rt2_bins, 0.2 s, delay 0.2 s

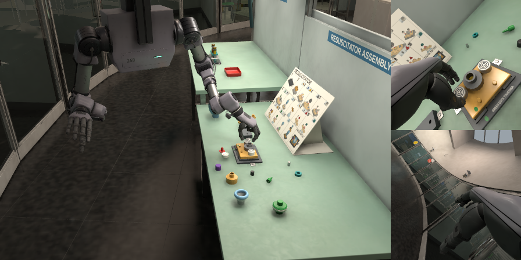R 450 -343 342, 69 -31 -65, 71 12 69, 96, tips 15 -12 123, 26 105 124, 5 106 125, -16 106 122, -40 102 103. L 232 456 70, 0 0 -100, -60 -80 0, 42, tips 15 -18 125, 23 -75 125, 5 -75 125, -11 -40 65, -27 -37 59. Base. Camera 1560 -398 916, -82 35 -45, 40 92 -2

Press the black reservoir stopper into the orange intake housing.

0 128 128 128 128 128 128 0 128 128 128 128 128 128 128 128 128 128 128 128 128 128 128 157 115 125 128 128 101 145 128 128 128 128 128 128 128 128 128 128 128 128 128 128 128 128 128 128
